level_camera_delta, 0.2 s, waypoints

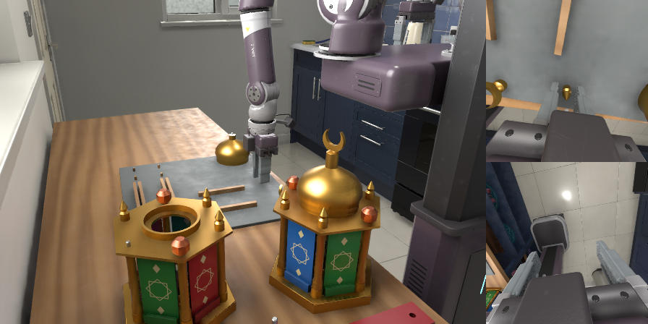R 506 136 1223, 0 100 0, 92 0 39, 94. L 47 435 941, 0 100 0, -35 0 94, 29. Base. Camera 464, 0 39 92, 100 0 0

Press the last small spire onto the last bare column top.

R500500500500500500500 L500505500500500500500 B500500500
